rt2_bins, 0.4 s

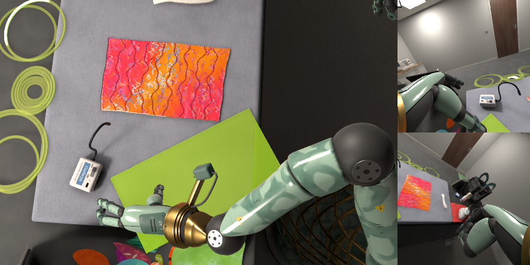R 378 -54 1197, 0 0 -100, 100 0 0, 0, tips 18 37 67, 15 40 104, 5 37 62. L 428 399 1043, 51 -5 -86, -41 -89 -20, 81, tips 13 10 103, 18 -89 104, 3 -89 105. Camera 332 351 1803, 14 -14 -98, -66 -75 2

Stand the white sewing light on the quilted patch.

0 128 128 128 128 128 128 255 128 128 128 128 128 128 128 128 128 151 140 100 109 107 181 0 128 128 128 128 128 128 128 128 128
